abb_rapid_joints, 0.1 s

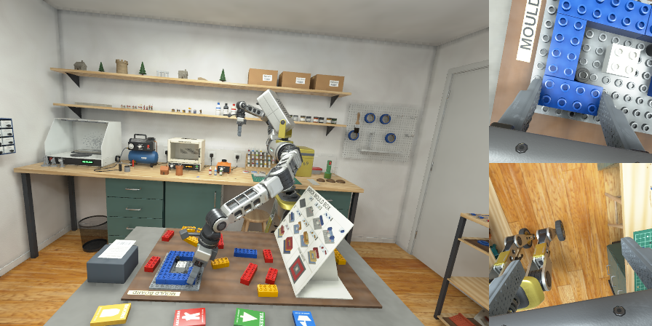R joints 9 126 20 105 -46 105 -156, 295 -360 1283, 0 0 -100, 0 -100 0, 110. L joints 67 69 -96 46 -64 47 -35, 466 619 859, 35 -1 -94, -3 -100 0, 62. Torso joints 468. Base. Camera 373 1304 1379, -8 -98 -18, -100 7 7
T_ROB_R: MoveAbsJ [8.9,126.4,19.9,104.5,-46.0,104.8,-155.8], vmax, fine, tool0;
T_ROB_R: g_MoveTo 110.0;
T_ROB_L: MoveAbsJ [67.5,68.6,-96.4,45.7,-63.6,47.5,-34.5], vmax, fine, tool0;
T_ROB_L: g_MoveTo 62.4;
Set_torso [467.9];
Set_base [0.0,0.0,0.0];

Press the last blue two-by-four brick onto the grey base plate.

T_ROB_R: MoveAbsJ [8.1,127.1,20.4,104.2,-45.6,104.5,-155.7], vmax, fine, tool0;
T_ROB_L: MoveAbsJ [65.4,66.0,-95.9,41.6,-61.6,47.6,-36.8], vmax, fine, tool0;
T_ROB_L: g_MoveTo 52.4;
